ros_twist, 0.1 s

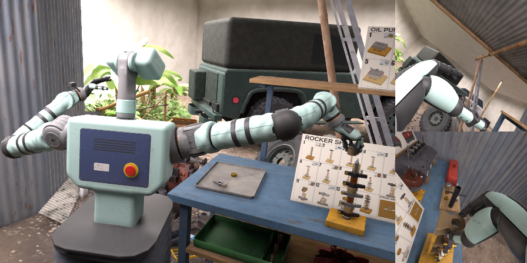R 220 -783 288, 30 -24 -92, -64 -77 -1, 15, tips 13 20 104, 13 57 105, 5 38 53. L 482 253 430, 22 -97 15, -89 -26 -37, 81, tips 13 10 103, 18 -89 104, 3 -89 105. Base. Camera -983 -384 633, 96 13 -26, 15 -99 5

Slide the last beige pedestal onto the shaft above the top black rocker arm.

right_twist: {linear: {x: -0.043, y: -0.051, z: 0.016}, angular: {x: -0.01, y: 0.01, z: -0.14}}
right_gripper: {position: 0.000}
right_thumb: {thumb_x: 0.000, thumb_y: 0.000, thumb_z: 0.000}
right_index: {index_x: 0.000, index_y: 0.000, index_z: 0.000}
right_middle: {middle_x: 0.000, middle_y: 0.000, middle_z: 0.000}
left_twist: {linear: {x: 0.000, y: 0.000, z: 0.000}, angular: {x: 0.00, y: 0.00, z: 0.00}}
left_gripper: {position: 0.081}
left_thumb: {thumb_x: 0.000, thumb_y: 0.000, thumb_z: 0.000}
left_index: {index_x: 0.000, index_y: 0.000, index_z: 0.000}
left_middle: {middle_x: 0.000, middle_y: 0.000, middle_z: 0.000}
cmd_vel: {linear: {x: 0.000, y: 0.000}, angular: {z: 0.00}}
